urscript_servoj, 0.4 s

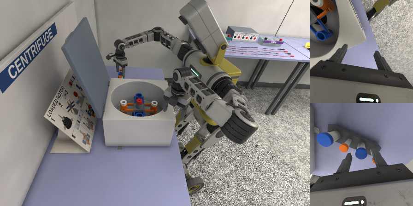R joints 104 78 -113 92 -87 80 -8, 410 -465 865, 0 0 -100, 37 -93 0, 59. L joints 115 51 -92 134 -67 92 -63, 289 160 1002, 0 0 -100, -57 82 0, 80. Torso joints 358. Base. Camera 644 703 1585, -32 -70 -64, -94 34 10
servoj([1.8111, 1.3596, -1.9787, 1.6016, -1.5236, 1.3991, -0.1470]) # right
rq_move(118) # right
servoj([2.0015, 0.8962, -1.6103, 2.3356, -1.1710, 1.6013, -1.0947]) # left
rq_move(69) # left
set_torso([0.358])
set_base([0.000, 0.000, 0.0000])

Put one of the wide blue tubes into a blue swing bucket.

servoj([1.7958, 1.3579, -1.9831, 1.6004, -1.5274, 1.3783, -0.1463]) # right
set_base([0.000, 0.000, -0.0001])
